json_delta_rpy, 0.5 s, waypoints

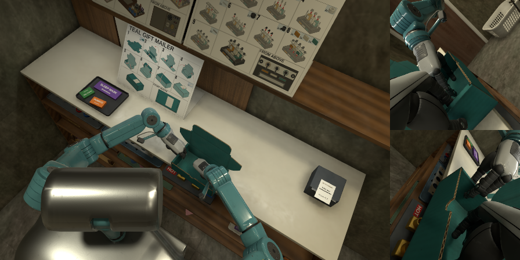R 481 -4 818, 23 -9 -97, 35 94 0, 26, tips 15 19 124, 15 75 125, 6 43 74. L 486 119 843, 13 -15 -98, 6 99 -14, 1, tips 16 -37 122, 16 -61 125, 7 -45 62. Base. Camera 17 -193 1945, 47 25 -85, 53 -84 5

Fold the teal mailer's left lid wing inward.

{"right": {"position": {"x": 0.0, "y": -4.3, "z": -9.9}, "rotation": {"roll": -0.3, "pitch": 0.4, "yaw": 0.1}, "grip": 0.37, "thumb": {"thumb_x": 0.9, "thumb_y": -9.7, "thumb_z": 0.6}, "index": {"index_x": 0.0, "index_y": 1.1, "index_z": 0.9}, "middle": {"middle_x": 0.0, "middle_y": 0.0, "middle_z": -0.5}}, "left": {"position": {"x": 0.4, "y": -0.9, "z": 8.0}, "rotation": {"roll": 1.0, "pitch": 0.2, "yaw": 0.0}, "grip": 0.26, "thumb": {"thumb_x": -0.1, "thumb_y": 18.4, "thumb_z": 1.9}, "index": {"index_x": 0.0, "index_y": -14.3, "index_z": 0.6}, "middle": {"middle_x": -1.0, "middle_y": 1.0, "middle_z": 7.8}}, "base": {"forward": 0.2, "left": -0.5, "turn_left": 0.0}}
